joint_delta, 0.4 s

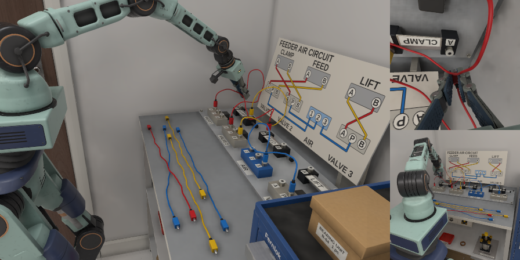R joints -28 68 -7 53 11 22 -5, 791 344 104, 56 24 -79, -40 92 0, 12. Torso joints 401. Base. Camera 272 -794 504, 23 87 -43, 97 -25 2

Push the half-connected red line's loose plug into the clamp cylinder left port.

R502479514582500437489489 B500500500
